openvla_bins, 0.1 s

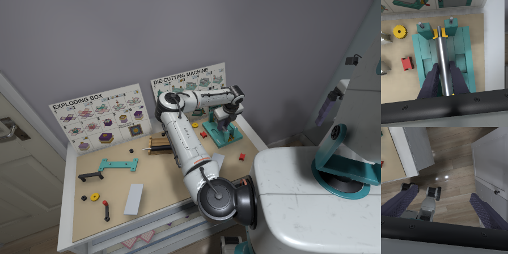R 539 -21 705, 5 69 72, 100 -3 -5, 128. L 165 0 1000, -5 50 87, 90 -35 25, 26. Base. Camera 784, -6 -69 -73

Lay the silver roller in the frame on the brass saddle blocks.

128 128 128 128 128 128 255 128 128 128 128 128 128 81 128 128 128
